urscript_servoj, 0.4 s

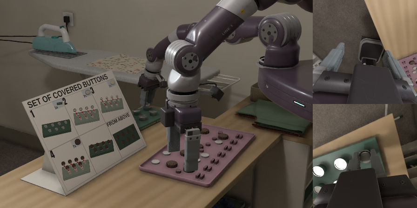R joints 66 96 -6 33 0 41 -2, 314 -759 835, 11 -24 -96, -90 -43 1, 28. L joints 0 36 21 74 0 50 0, 535 190 1040, 0 0 -100, 0 -100 0, 94. Torso joints 799. Base. Camera 910 1104 1503, -31 -89 -33, -95 33 0
servoj([1.1547, 1.6721, -0.0982, 0.5762, 0.0063, 0.7186, -0.0383]) # right
rq_move(180) # right
servoj([0.0074, 0.6225, 0.3593, 1.2863, 0.0010, 0.8736, -0.0082]) # left
rq_move(0) # left
set_torso([0.799])
set_base([0.000, 0.000, 0.0000])

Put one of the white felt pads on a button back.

servoj([1.1522, 1.7010, -0.1117, 0.5439, 0.0012, 0.7357, -0.0235]) # right
rq_move(145) # right
set_base([0.000, 0.000, 0.0003])
